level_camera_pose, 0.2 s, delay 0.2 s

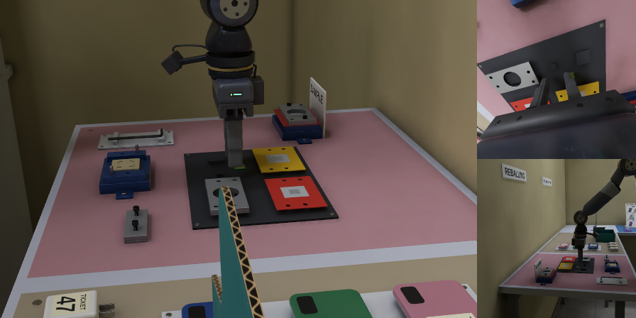R -14 329 838, 1 100 0, -13 1 99, 32. Camera 368, -1 37 93, 100 2 0
R497582460501600500487501599032

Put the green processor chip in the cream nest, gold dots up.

hold
